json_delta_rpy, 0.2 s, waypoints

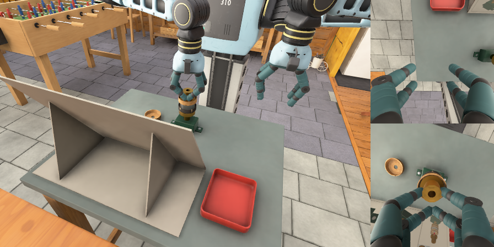R 421 49 139, -1 -1 -100, -36 93 0, 23, tips 18 -20 130, 19 19 130, -19 5 125, -19 -5 125. L 380 283 189, 0 0 -100, 11 -99 0, 57, tips 19 37 131, 19 -37 131, -19 -37 131, -19 36 131. Base. Camera 900 278 458, -70 -34 -63, -46 89 3

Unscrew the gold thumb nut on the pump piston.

{"right": {"position": {"x": -0.3, "y": 1.3, "z": 0.4}, "rotation": {"roll": 0.2, "pitch": -0.4, "yaw": 4.0}, "grip": 0.07, "thumb": {"thumb_x": 0.1, "thumb_y": 22.9, "thumb_z": -9.0}, "index": {"index_x": 0.0, "index_y": -30.9, "index_z": -16.0}, "middle": {"middle_x": 0.0, "middle_y": -15.0, "middle_z": -8.0}, "ring": {"ring_x": 0.0, "ring_y": 15.0, "ring_z": -8.1}}, "left": {"thumb": {"thumb_x": 0.0, "thumb_y": -0.1, "thumb_z": -0.3}, "index": {"index_x": 0.0, "index_y": -0.4, "index_z": 0.0}, "middle": {"middle_x": 0.0, "middle_y": -0.4, "middle_z": 0.0}, "ring": {"ring_x": 0.0, "ring_y": 0.3, "ring_z": 0.0}}}
